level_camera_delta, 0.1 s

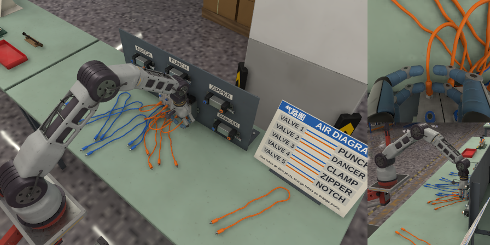R -30 1041 934, 4 100 6, -74 -1 67, 15, tips 19 -16 130, 18 15 131, -18 13 130, -18 -15 130. Base. Camera 1089, -2 74 67, 100 2 0

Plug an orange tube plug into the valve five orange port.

R499501501500500500499t499501500i500500500m500505501r500499500 B500500500
